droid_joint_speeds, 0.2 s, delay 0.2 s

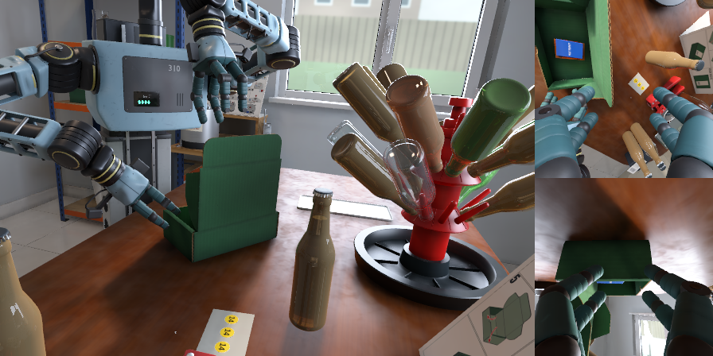R joints 52 66 -70 116 -73 53 33, 403 -114 833, -1 71 -70, -100 -2 0, 46, tips 19 -31 131, 19 31 131, -19 31 131, -19 -31 131. L joints 109 8 -83 82 -94 96 75, 505 -37 1060, 36 1 -93, 93 1 36, 67, tips 18 41 131, 19 -41 131, -19 -41 131, -19 42 131. Torso joints 620. Base. Camera 1085 -387 1136, -74 61 -29, 61 79 7

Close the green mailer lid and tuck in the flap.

[0.00, 0.00, 0.00, 0.00, 0.00, 0.00, 0.00, 0.58, 0.000, 0.000, 0.000, 0.000, 0.000, 0.000, 0.000, 0.000, 0.000, 0.000, 0.000, 0.000, 0.00, -0.02, 0.00, -0.05, 0.00, 0.00, -0.04, 0.40, 0.000, 0.000, 0.000, 0.000, 0.000, 0.000, 0.000, 0.000, 0.000, 0.000, 0.000, 0.000, 0.000, 0.000, 0.000, 0.00]
